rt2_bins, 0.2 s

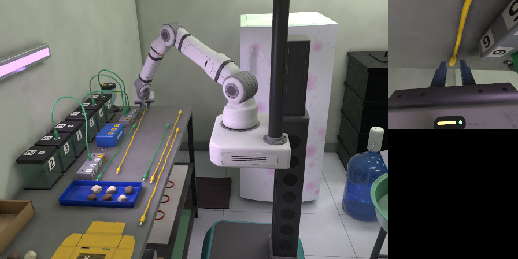R 622 -457 828, 21 -61 -76, 95 32 0, 26. Base. Camera 7 1367 1518, 17 -90 -41, -99 -16 -5

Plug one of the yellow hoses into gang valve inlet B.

0 130 123 122 128 128 128 194 128 128 128
